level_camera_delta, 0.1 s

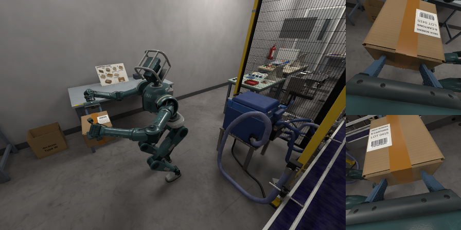R -643 609 1017, 37 66 -65, -87 0 -49, 90. L -495 610 759, -37 66 65, 87 0 49, 90. Base. Camera 1503, 0 51 86, 100 0 0

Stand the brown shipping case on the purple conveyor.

R507496493497499499499 L496496509502499502499 B499503505
